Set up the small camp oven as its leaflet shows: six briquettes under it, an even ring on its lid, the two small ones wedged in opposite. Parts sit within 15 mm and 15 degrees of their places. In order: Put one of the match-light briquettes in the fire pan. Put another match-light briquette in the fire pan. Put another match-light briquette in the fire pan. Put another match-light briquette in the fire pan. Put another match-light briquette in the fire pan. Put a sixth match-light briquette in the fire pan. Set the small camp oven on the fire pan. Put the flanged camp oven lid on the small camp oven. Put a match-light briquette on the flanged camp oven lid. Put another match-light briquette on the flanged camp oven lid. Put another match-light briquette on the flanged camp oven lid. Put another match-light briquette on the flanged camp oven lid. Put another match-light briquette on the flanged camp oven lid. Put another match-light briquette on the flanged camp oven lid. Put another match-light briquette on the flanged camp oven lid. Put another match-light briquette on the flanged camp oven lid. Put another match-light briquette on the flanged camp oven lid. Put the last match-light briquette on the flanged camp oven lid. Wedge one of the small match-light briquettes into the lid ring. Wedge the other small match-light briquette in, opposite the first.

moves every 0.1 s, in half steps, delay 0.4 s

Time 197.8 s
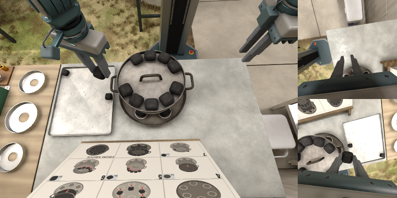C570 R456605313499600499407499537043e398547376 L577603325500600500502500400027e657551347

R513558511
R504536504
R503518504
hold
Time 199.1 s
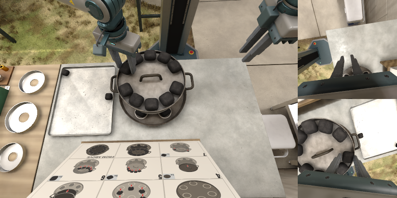C570 R473618323500600500409500542050e402550370 L577603325500600500502500400027e657551347

R476442486498512499500
R444434468498524499500
R409446449500548500500
R385470434500570500500e478494531
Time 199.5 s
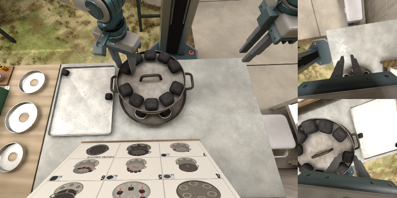C570 R473617324500600500409500542050e402550370 L577603325500600500502500400027e657551347

R380510432500586500500
R388550438499592502500
R421592457499596502500
R454626475499596502500
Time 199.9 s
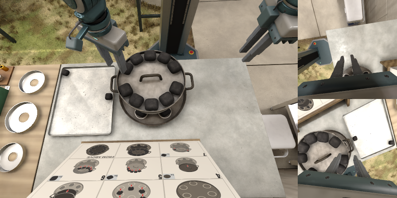C570 R464608318500600500417500556050e400548373 L577603325500600500502500400027e657551347

R482642491499590502500e499548493
R496646500499580502500
R501626503497558501500
R503598504497536501500
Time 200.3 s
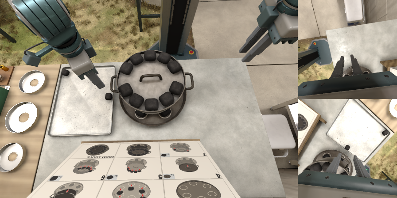C570 R447617308501600501455500590050e397550377 L577603325500600500502500400027e657551347

R503562504
hold
hold
hold
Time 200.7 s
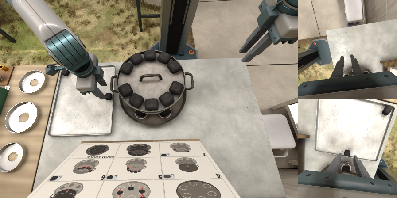C570 R446639308500600501496499600050e397558376 L577603325500600500502500400027e657551347

R502498501
hold
hold
hold
